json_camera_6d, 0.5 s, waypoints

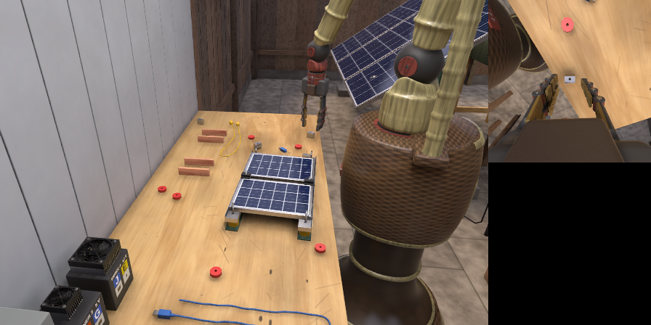R 268 -157 1385, 1 88 47, -85 -24 47, 51. Base. Camera 584, -1 -88 -47
{"arm": {"position": [0.268, -0.157, 1.385], "rotation": [-0.530, 0.404, -0.745, -0.848, -0.244, 0.471], "gripper": 0.051}, "base": [0.000, 0.000, 0.000]}

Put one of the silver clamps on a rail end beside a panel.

{"arm": {"position": [0.268, -0.133, 1.398], "rotation": [-0.523, 0.406, -0.750, -0.853, -0.245, 0.462], "gripper": 0.043}, "base": [0.000, 0.000, 0.000]}
